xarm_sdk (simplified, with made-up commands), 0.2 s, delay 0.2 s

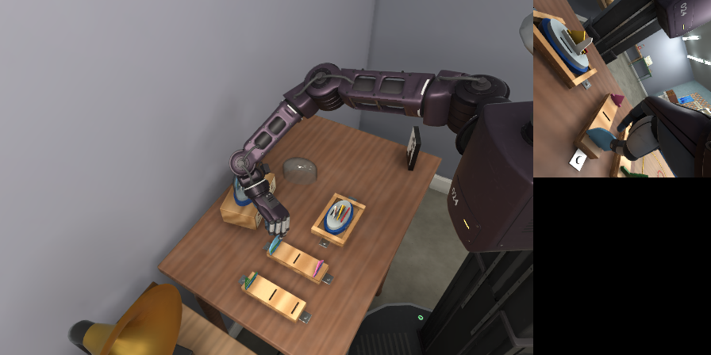R 472 -123 80, 11 34 -93, -79 60 12, 6, tips 12 26 104, 13 53 105, 5 37 62, -8 34 56, -18 32 50. Base. Camera 429 400 901, 6 -66 -75, -100 1 -9
arm.set_servo_cartesian([471.6, -123.4, 79.9, 172.5, 19.6, -129.5])
arm.set_gripper_position(62)
arm.move_thumb(12.2, 26.4, 103.9)
arm.move_index(13.0, 53.3, 105.3)
arm.move_middle(5.1, 36.5, 62.1)
arm.move_ring(-8.0, 33.6, 55.6)
arm.move_little(-17.8, 32.5, 49.5)
base.move(0.0, 0.0, 0.0)

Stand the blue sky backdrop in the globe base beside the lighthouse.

arm.set_servo_cartesian([473.7, -119.1, 66.6, 172.2, 19.9, -129.6])
arm.set_gripper_position(59)
arm.move_thumb(12.4, 26.2, 104.0)
arm.move_index(12.5, 53.3, 105.2)
arm.move_middle(4.7, 35.8, 61.6)
arm.move_ring(-8.0, 33.6, 55.7)
arm.move_little(-17.6, 32.5, 49.6)
base.move(-0.1, -0.1, 0.0)
